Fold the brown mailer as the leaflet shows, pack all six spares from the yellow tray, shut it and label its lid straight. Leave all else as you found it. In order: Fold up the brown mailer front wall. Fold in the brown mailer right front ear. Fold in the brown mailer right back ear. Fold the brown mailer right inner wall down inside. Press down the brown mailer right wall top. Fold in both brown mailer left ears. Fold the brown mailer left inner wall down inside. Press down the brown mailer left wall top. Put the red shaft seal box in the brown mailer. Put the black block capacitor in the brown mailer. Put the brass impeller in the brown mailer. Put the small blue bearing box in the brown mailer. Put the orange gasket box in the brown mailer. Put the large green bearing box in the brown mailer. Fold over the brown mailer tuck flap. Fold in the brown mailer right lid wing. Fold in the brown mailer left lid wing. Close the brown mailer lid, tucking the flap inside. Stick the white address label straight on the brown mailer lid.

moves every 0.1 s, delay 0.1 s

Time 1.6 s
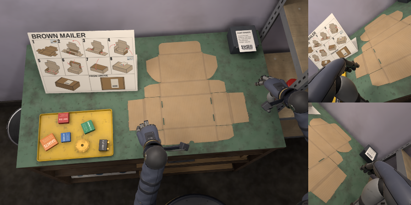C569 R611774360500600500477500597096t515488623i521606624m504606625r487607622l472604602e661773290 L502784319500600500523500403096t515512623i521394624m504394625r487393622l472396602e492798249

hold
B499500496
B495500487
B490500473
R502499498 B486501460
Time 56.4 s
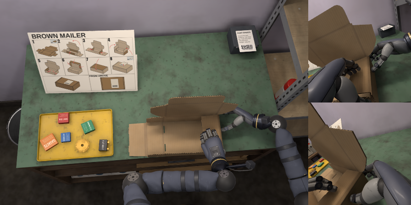C569 R573802342417546470467501594054t515523627i520591628m504591625r487596622l472595607e644788258 L564798319520592534540524412079t515500625i521406626m504406625r488405622l473405607e486777273

R499501502t502519491i500476495m500479498r500489500l500493502 L493507501490487486500
R499500501500499500500t501507496i500483496m500483499r500483500l500485502 L496509503482496485500
R499500499t501498499i500490497m500491499r500483500l500484501 L498508504483501488500
Rt501496502i500492499m500492500r500482500l500483500 L499504503491501494500
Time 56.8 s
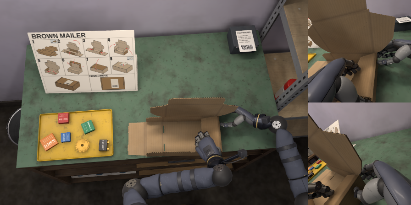C569 R573802343417546470467501594025t515535621i520576626m504575625r488582622l472582610e644788259 L562801319535592520554497416081t513502624i521406626m504406625r488405622l473405607e484781269

Rt501494502i500494500m500494500 Lt503494500
Rt501494502i501495500m500495500 Lt504494500
Rt500494501i501497500 Lt505493501
R498500497500501500500t500493501i501500500m500499500r500502500l500502500 L499500500500500500500t505492501
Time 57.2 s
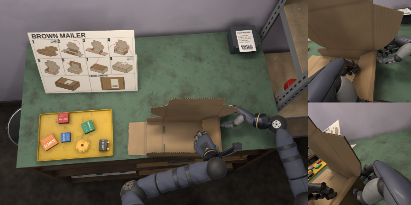C569 R573802343417546470467501594030t515529624i521574626m504573626r488567622l472569609e644788259 L563801319538591515553492416082t512503624i521406626m504406625r488405622l473405607e484782268

R498500494500503500500t500485502i500509501m500510501r500514501l500510501 L498501500499501500500t506492501m501500500
R498500492500504500500t500474501i500518500m500514501r500522501l498524498 L498501499
R498500492500504500500t500474499i500518499m500518499r500525500l499524496 L498500498498501500500t505492501
R499501493500504500500t500483499i500514498m500514499r500518499l501516496 L498501497498502499500
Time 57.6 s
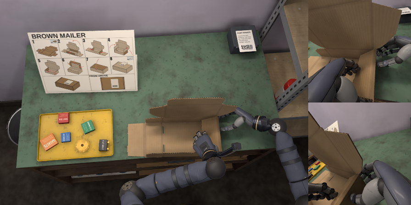C569 R573802342415547474471501596065t515508626i521590626m504586627r487585623l471587609e645790255 L562802318538592514552491415078t516499624i521405626m505406625r488405622l473405607e483782268

R499500494500505501500i500509499m500514498 L498501498498502499500m499501500
R499500495i500505499m500506499l501502499 L498501498t501497501
R500499497500501500500i500499500m500501500 Lt500499501i500501500
Ri500496501 Lt499500500
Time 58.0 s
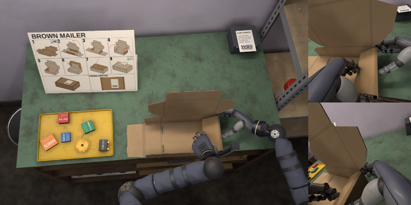C569 R572802339414546479477501597090t515496625i521602625m504600625r487598622l472597606e646791251 L561802317539591511551488414076t518496625i521405626m504406625r488405622l473405607e482782268

Ri500495501m500498500l500501500 Lt498500500
Ri500495501 Lt498500500
Ri500495501m500499500 Li501501499
Lt499499500
